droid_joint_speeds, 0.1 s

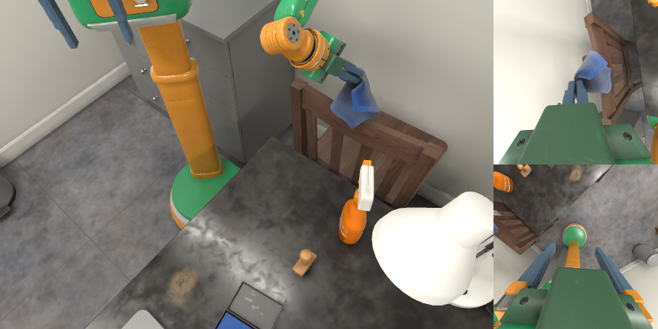R joints 142 -2 -112 62 -34 98 -123, 330 10 1255, 0 0 -100, 0 -100 0, 80. L joints 90 71 -103 102 55 -114 58, 293 464 1070, -22 71 -67, 41 -56 -73, 4. Torso joints 913. Camera 825 238 1576, -56 -3 -83, 8 99 -8

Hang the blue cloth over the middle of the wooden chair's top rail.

[0.00, 0.00, 0.00, -0.01, 0.00, 0.00, -0.01, 0.00, -0.13, 0.52, -0.16, -0.01, -0.56, 0.21, -0.46, 1.00, 0.000]
